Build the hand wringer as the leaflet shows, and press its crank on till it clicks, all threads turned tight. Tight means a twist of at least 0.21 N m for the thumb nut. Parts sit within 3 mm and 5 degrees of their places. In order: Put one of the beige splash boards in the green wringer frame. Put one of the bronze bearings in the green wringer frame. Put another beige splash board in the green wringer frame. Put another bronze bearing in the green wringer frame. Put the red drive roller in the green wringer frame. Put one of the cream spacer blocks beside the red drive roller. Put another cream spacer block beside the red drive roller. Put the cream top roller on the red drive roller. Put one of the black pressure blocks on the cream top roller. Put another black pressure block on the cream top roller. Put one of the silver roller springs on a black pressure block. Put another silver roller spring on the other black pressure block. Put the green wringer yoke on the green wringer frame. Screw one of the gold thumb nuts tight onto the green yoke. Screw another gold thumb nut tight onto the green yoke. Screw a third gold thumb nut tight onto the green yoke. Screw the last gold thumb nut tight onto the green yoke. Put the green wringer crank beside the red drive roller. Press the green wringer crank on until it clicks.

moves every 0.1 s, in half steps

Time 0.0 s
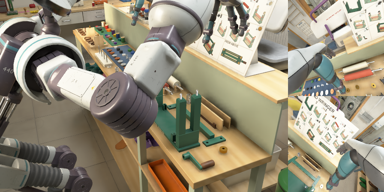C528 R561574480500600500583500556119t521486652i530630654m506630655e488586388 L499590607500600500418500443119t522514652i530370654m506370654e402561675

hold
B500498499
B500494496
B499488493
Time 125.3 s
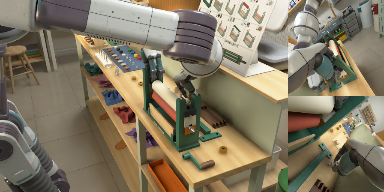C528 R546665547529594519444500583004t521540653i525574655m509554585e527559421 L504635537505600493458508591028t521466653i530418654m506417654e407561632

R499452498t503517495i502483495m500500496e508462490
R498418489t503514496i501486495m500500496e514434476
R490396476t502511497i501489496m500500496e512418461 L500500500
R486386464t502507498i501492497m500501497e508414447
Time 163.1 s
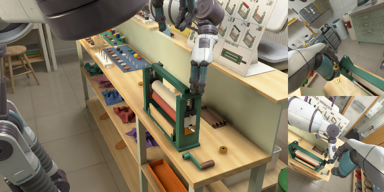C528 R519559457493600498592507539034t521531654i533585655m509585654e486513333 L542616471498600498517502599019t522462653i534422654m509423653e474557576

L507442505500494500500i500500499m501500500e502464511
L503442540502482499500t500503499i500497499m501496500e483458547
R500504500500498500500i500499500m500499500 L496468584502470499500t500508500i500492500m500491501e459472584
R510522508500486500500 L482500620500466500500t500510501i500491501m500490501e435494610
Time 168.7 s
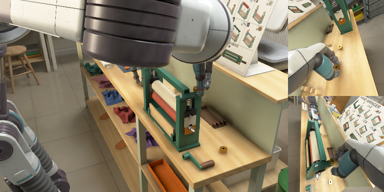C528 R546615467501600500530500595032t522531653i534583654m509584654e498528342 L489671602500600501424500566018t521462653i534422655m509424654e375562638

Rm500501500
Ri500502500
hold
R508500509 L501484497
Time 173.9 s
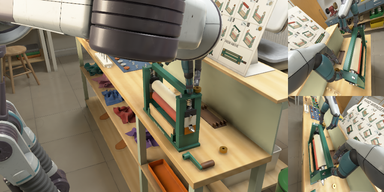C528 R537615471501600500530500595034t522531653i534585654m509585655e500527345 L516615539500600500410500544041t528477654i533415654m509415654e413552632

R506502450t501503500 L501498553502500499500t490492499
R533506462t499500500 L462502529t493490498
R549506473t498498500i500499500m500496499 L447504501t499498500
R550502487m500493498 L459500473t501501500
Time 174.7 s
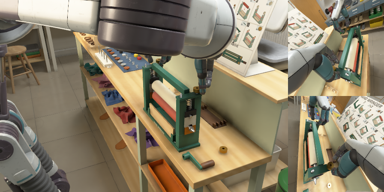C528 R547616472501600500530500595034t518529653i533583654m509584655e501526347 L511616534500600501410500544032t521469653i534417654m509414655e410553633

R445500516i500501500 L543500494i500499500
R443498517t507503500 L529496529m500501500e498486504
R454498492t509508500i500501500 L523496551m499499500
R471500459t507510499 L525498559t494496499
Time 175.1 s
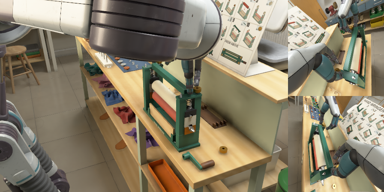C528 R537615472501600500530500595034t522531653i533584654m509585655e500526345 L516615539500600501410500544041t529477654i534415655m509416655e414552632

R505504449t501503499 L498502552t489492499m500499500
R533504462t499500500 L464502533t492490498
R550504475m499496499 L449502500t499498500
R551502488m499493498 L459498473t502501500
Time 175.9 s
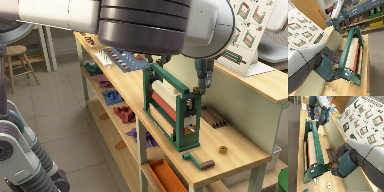C528 R547616472501600500530500595034t518530653i533584655m509584654e502526347 L510616534500600501410500544032t521469653i534418654m509415655e410552633

R445500516i500501500 L544500495i500499500m500503499e536500486
R443498517t507503500i500501500 L529496529
R453500491t511508499 L523498551m500499501
R471498459t508510499 L527498558t494496499
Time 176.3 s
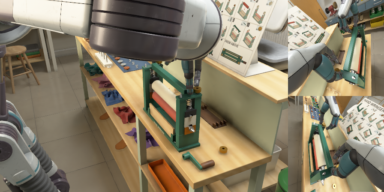C528 R537615471501600500530500595034t522531653i534585655m509585654e500526345 L516616539500600501410499544041t528477654i534416655m509415655e414552632

R506502450t502503500 L499500554t489492499m500499500
R533504462t498500500 L463502531t493490499
R549506473 L447504501t499498500
R548502483t498499500m500493499e510494508 L459500473t502501500
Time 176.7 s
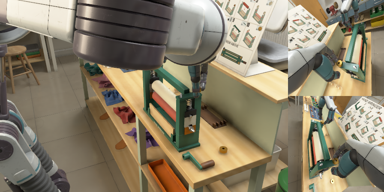C528 R543616466501600500530500595036t522532653i535591655m509586655e495527340 L510616544501600501410500543035t519467653i534408656m509415654e405551635

R533500501i499495499m500494499e516490516 L468502454e511504496
R514500515i499492499m500499500 L478502450i499510498e520504491
R500498516i499493499 L498500464i499507498m501504499e523502489
L510502482i500501500m501507499e524502490
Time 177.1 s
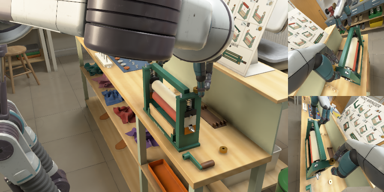C528 R546616467501600500530500595032t521531653i534583654m509584654e498526343 L509616536500600501410500544033t521468653i533417654m509413655e409552634

Ri500501500m500501500 L514502496m500506499
Li500498501
Lm499500500
R501500502 Lm500499500
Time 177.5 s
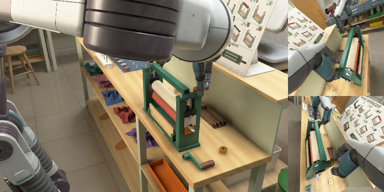C528 R546616467501600500530500595033t521531653i534585654m509585654e498526343 L510616536500600501410500544032t521469653i533415655m509416654e411552633

R502500503 L502500496
R514500520 L516500484m500499500
R519500533 L530500476
R498502529 L531502501
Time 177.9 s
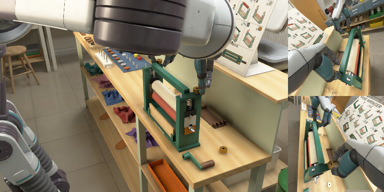C528 R548615472501600500530500595034t521530653i534585654m509585654e501526346 L513616533500600501410500544034t521470653i533415655m509415654e415553631

R468502516 L523502535
R445500516 L523498551
R440500521t506504500 L525498555t492496499
R455500494t509508500 L498498552t489491499
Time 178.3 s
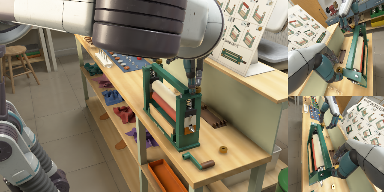C528 R538615474501600500530500595036t520529654i534585654m509585654e501526346 L517615542500600501410500543039t523475654i533415655m509415654e413552632

R479502457t506508499 L463502540t491487498
R507504445t502503500e461502461 L449504504t498495499e456492516
R527500459t499500500e484496484 L457498470t501500500e487498505
R545500474t498498500 L470498448t503502501e511504496
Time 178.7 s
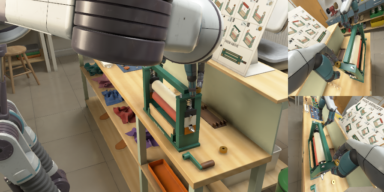C528 R541615466501600500530499595036t523533653i534587655m510591656e495526340 L509615542501600501410501543036t520467653i534408656m509414655e405551635

R551504488m499493498 L481506448i500510498
R549500520t499499500m500494498 L513504451i500508498
R533502548i498492499m500499500 L543504459i500502500m501507499
R499498545 L547498493i500499501
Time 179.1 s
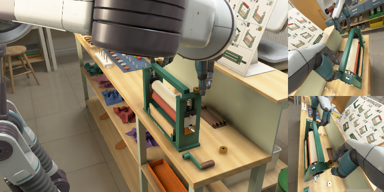C528 R548616471500600500530500595033t522531653i533584654m509584654e500526346 L513616533500600501410500544033t521469654i534417654m509415654e414553632

R466500525i500499500 L531500533m500501500
R444500519i500501500 L523500551i500499500
R440498521 L523500556t491496499m500499500
R457500493t508508500e482498481 L498500552t489491498e466484518
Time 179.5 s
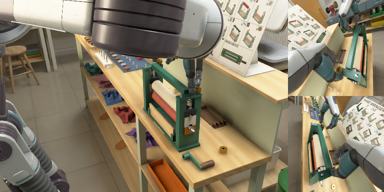C528 R538615474501600500530500595036t520529654i533584654m509584655e501526346 L517616542500600501410500543038t523474654i534416655m509415655e413552632

R479504457 L465502539t491488497
R507504445t501502500 L449502504t498496499
R529498458t499499500 L457498470t501500500
R545498474 L468498449t503502501
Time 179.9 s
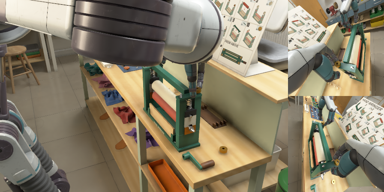C528 R541615466501600500530499595037t522532654i534587655m510591656e495526340 L509616542501600501410500543036t520467653i534408656m509414655e406551635

R551502488m499492498 L481502448i500510499
R547502521m500494498 L515504450i499508499m500505499
R534502550i499492499m500499500e545488550 L543504459i500502499m500508498
R500500547m500501500e532488535 L545498494i500499500
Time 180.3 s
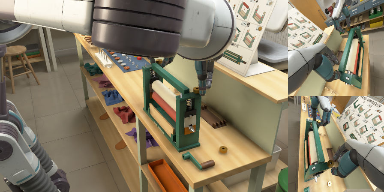C528 R548616471500600500530500595033t522531654i533584654m509584654e500526346 L513616533500600501410500544032t521469653i533417654m509416654e414554632

R466500525i500499500e507494508 L531498533m500501500
R443502517i500501500e498502497 L523502551m500499500
R442496520t505503500e497500495 L525498555t492496499
R458498495t507508499 L498498552t489491498e465484516
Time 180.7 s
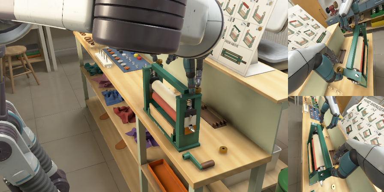C528 R538615474501600500530500595036t521529654i534584654m509585654e501525346 L517616542500600501410500543038t523474654i534416655m509415654e413552632

R479504457t504508499 L464502537t492488498e446486522
R507502445t501502500 L449502504t498496499e456494516
R529498458t499499500 L457500470t501500500
R546500475 L468500449t503502500
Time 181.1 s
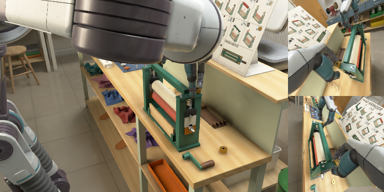C528 R541615466501600500530499595037t522532653i534587655m509591656e495526340 L509616542501600501410500543036t520467653i534408656m509414654e406551635

R552502490m499492498 L481502448i500510498
R547502521m500493498 L515502450i500508498m501505499
R533502548i498492499m500499500 L543502459i500502500m501508499
R499500545i499496499 L545500494i500499500
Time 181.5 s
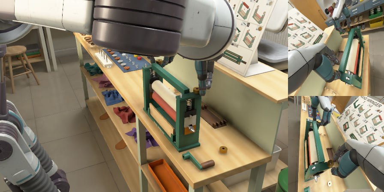C528 R548616471500600500530500595032t521531653i533584654m509583654e500526346 L513616533500600501410500544032t521469653i534417654m509416654e414554632

R467500526i500499500 L531500533t500500501i500498501m500501500
R446498518i501501500e496494498 L523500551m500499500e483484510
R443498522t506502500 L526498552t492496500
R461498504t512506500 L506498543t489491499
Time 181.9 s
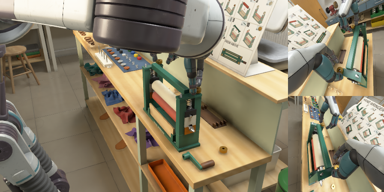C528 R539615474501600500530500595036t520528653i534584654m509584654e501525347 L517615541500600501410500543039t523475654i534415655m509415655e413551632

R487504478t508509499 L479504524t492487498
R501504469t501503500 L475506508t497494499
Rt499500500 L486498496t501500500
R499498494 Lt503502500
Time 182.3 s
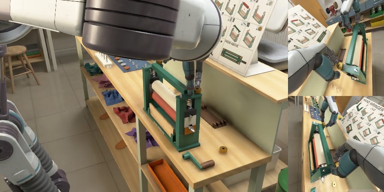C528 R538615470501600500530500595032t522532653i534584654m509584654e498526343 L513616543500600501410500544031t519467653i534415655m509415655e408551634

Rt499499500
hold
hold
L499500503
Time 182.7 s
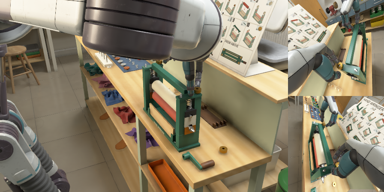C528 R538616470501600500530500595033t522531653i534584654m509584654e498526343 L513616543500600501410500544033t521468653i534415655m509415655e408551634

R500500500 L499500503
hold
hold
R493500492 L492502510
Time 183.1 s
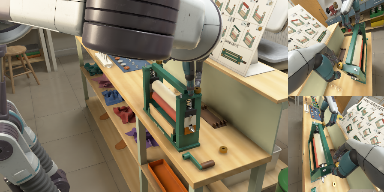C528 R538616470501600500530500595033t522531653i534584654m509584654e498526343 L513616544500600501410500544033t521468653i534415655m509415655e408551634

R489500481 L483500515
R505500476 L473498497
R527500475 L469498472
R545502478 L471502454i499507498
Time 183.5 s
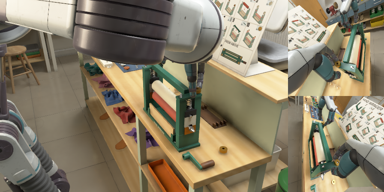C528 R541616466501600500530500595036t522531653i534585654m509590656e496526341 L509616542501600501410500543037t521469653i534407656m509415655e405551635

R551500488m499493498e512492512 L481502448i499512498
R547500521m500495498 L513502446i499510498
R535498547i498494499m500499499 L541502455m501508498e562504475
R497500546i499498500m500501500 L545500494i500499500m500504499
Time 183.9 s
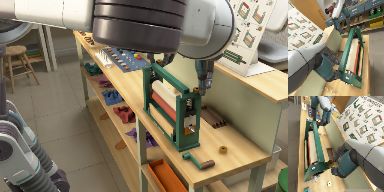C528 R548616470500600500530500595033t522531653i534585654m509583654e501525346 L511616533500600501410500544031t521469653i533418654m509415655e414554632

R468500521500498500500m500500501 L530500536i500497501m500501500
R460500491500486500500t501504499 L524500553m500499500
R468500477500470500500t506513498i499495499m500495499 L524498553t491496499
R487500482500462500500t507522495i499491498m500491497e493502492 L498498548t489490498
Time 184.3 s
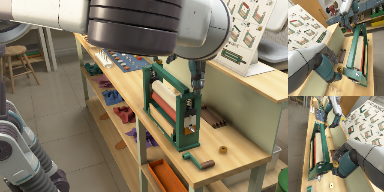C528 R542615469501600500517500599025t520536652i533581654m509581654e500525345 L517616542500600501410500543036t522472654i533416655m509415654e413552632

R503504494500460500500t504521495i499491498m500491497e507502508 L462502534t494490498
R505504501501460502500t504526491i499489497m499489496 L450504506t499498500
R501502502501464502500t502532487i498486495m499488495 L458502476t502501501
R501502502500476500500i498486495m499490495 L468502454
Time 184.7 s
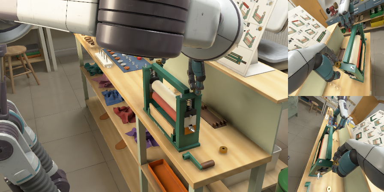C528 R542616469501600500491500600016t524541651i533578653m508576652e501527347 L509616542501600501410500543037t520468653i534408656m509414654e405551635

R501502502500492500500t501534486i498483494m500487494 L481502448i500510498
R501502502500514500500 L513502451i500508498m500504499e548506483
R499502503500530500500t500533486e492488491 L541502460i500502500m500508499e562502475
R499502503500538500500 L546498496i500499500
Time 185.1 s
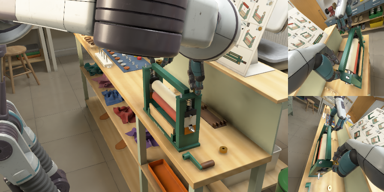C528 R542616469501600500502500600016t522541651i534577653m509577652e501526346 L513616533500600501410500544032t521469654i534417654m509416654e413553632

R500502504500540500500 L527498530500498500500t501499500i500499501m500501500
R500502504500542500500 L497502541500484500500
R500502504500542500500 L481502534499470498500t493497499
R502502503500540500500 L483504519499460498500t492496499
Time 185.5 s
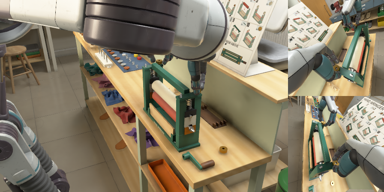C528 R542616469500600499531500595016t520541651i534576653m509577653e499524344 L512616540500600500405500531032t522468653i534416655m509416654e411553633

R502502503502540499500 L494502506500458500500t497498499
R504502502502542499500 L502500499500458500500t500499500
R504502502500542500500 L501502497500458500500t501498500i500503499m500502500e523514489
R504502502500542500500e504504502 L500502500502458499500t501496500i500507499m500505500
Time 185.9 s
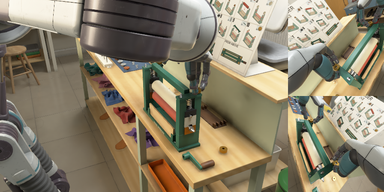C528 R542616469500600499556500583016t518541651i534576653m509578653e498526343 L511616540500600500400500501028t521466653i534418655m509417654e412557631

R504502502500538500500t507534486i497485495m499484494 L502502499503462501500t501495500i500506500
R504502502502526499500 L503502501503476501500t501496500i500501500m500505500
R505502501 L502502499500490500500t500496500i500498500m500505500
Rt511534486m499483493 L500502500500498500500t501495499i499504499m500503499
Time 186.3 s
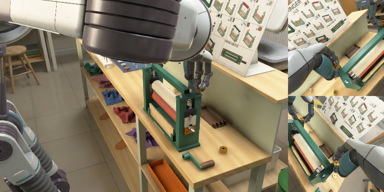C528 R541616469500600500567500574016t516541651i534576653m509578653e498527343 L511616540500600500401500486021t521462653i534420655m509421655e416560629

Lt502480494i498512497m499509496
Lt504468487i497519494m499516492
L503502501500502500500t505462483i497521493m499519491
Rt511535486 L501500502500516500500t504467486i498518494m499515493
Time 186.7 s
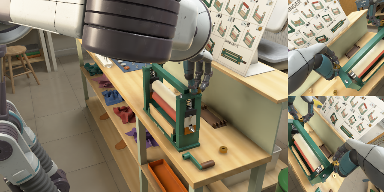C528 R541616469501600500567500574016t517541651i534576653m509578653e498527343 L511616540500600500401500487015t522459652i534423654m508424653e416560629

L501500502500530500500t504463483i497521492m499517492
L503500501501538502500
Rt512535485 L503500501501540502500t504464484
L503500501500542500500e479476512
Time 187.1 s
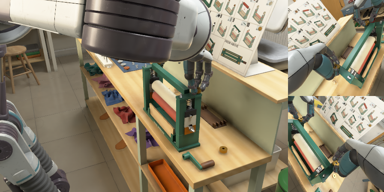C528 R542616469501600500567500574016t518540651i534576653m509578653e498527343 L511616540500600501401500514014t522458652i535423654m508425653e412557632

L503500501498542501500
L503500501498540501500
L503500501498540501500
L503500501500542500500
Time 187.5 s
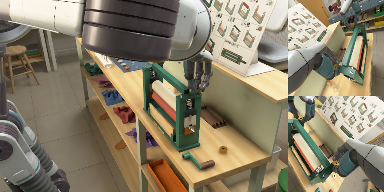C528 R542616469501600500567500574016t519540651i534576653m509577653e498526343 L511616540500600501409500541014t524459652i534422655m507426653e409553633

Rt512536485 L502500499500542500500
L502500499500542500500t501463484i496522492m501514494e504478502
L502500499500538500500
L501500497500526500500
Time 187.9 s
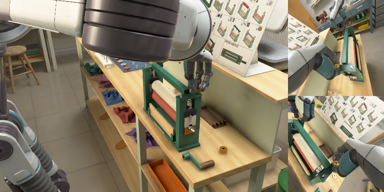C528 R542616469501600500567500574016t520540652i534576653m509577653e498526343 L512616541501600501423500564014t526459653i534421655m508427653e409549634

Lt497463483i496523491m500512493
hold
hold
R501502502500516500500 L498500497501516502500
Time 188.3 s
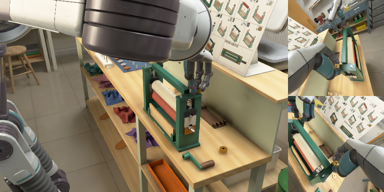C528 R542616469500600500568500574016t520540652i534576653m509577653e498526343 L512616541501600501424500566014t526459653i534421655m508427653e410549634

R501504502500530500500 L498500497501528502500
R501504502500540500500 L500500496498524501500t495464483i496524491m500512494
R501502502500540500500t512536484i496484494 L498500497498512501500
R501502502500526500500
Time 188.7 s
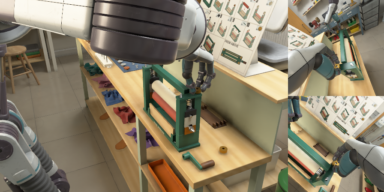C528 R542616469500600500584500555016t518540651i534576653m509577653e500528345 L512616541501600500433500574014t526459652i535421655m508427653e410549634

L497500495
Lt494464484
hold
R503504501501506497500 Lt497473489i497519494m500508496
R503504501501514497500t515536484 L499500498500502500500t499490497i499506498m500503499
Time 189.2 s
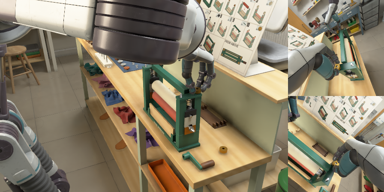C528 R542616469500600500585500553017t518540652i533576653m509577653e500528346 L512616541501600500433500574012t517457651i535421655m509428653e411549634

R503502501500522500500 L498502501500500500500t509502501i500499500m500499500
R503502501500518500500 Lt508502501m500498500
L499502498t507502501i499500500
Lt504501500i499500500m500498500
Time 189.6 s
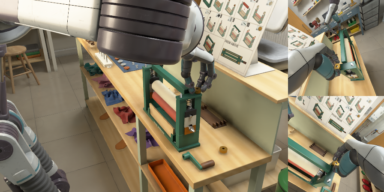C528 R542616469501600500589499545017t518540652i533576653m509578653e502529347 L512616541501600500433501574018t524461653i535419655m508426653e410549634

L499496498t503503499i500497499m500496500
L500474500t501507500i500494500m500491501
L502450511t498504500i499498500m500494501
Rt516537484m498483492 L501450548501506502500t497505501i499498500m500494501e476470514
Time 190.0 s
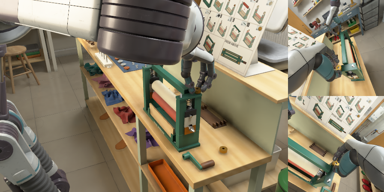C528 R542616469501600500589499545017t518540652i533576653m509578653e502529347 L512611541501600500433501574029t526466653i535414655m508419654e410547634

L497474585501512502500t497505501i499496500m500494501e457478518
L489516604501522502500t497505500m501494500e448500519
Re502494503 L480554600500532500500t498504500i500498500e453522511
R503504501 L474588578500538500500e470538504
